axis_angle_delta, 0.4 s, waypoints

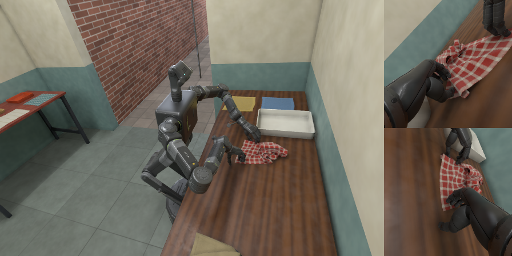R 367 -64 18, 2 -11 -99, 67 74 -7, 59, tips 15 10 124, 21 83 125, 4 84 125, -12 85 122, -27 86 109. L 463 147 21, 33 -12 -94, -77 54 -34, 28, tips 15 -27 123, 21 -70 125, 4 -70 125, -13 -65 121, -27 -67 110. Base. Camera 525 -1006 986, -33 75 -58, 94 31 -13

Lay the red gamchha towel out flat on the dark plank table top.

right position: 0.1 -1.2 -0.1; rotation: -0.81 0.57 -0.12 0.4; gripper: 5.8; thumb: 0.0 0.1 0.0; index: 0.0 -0.1 0.0; middle: 0.0 -0.1 0.0; ring: 0.0 0.0 0.0; little: 0.0 0.0 0.0
left position: 0.0 0.0 -0.6; rotation: -0.20 0.85 0.49 0.2; gripper: 3.4; thumb: 0.1 0.5 0.1; index: 0.0 0.0 0.0; middle: 0.0 -0.1 0.0; ring: 0.0 -0.1 0.0; little: 0.0 -0.1 0.0
base: 0.0 0.0 0.0
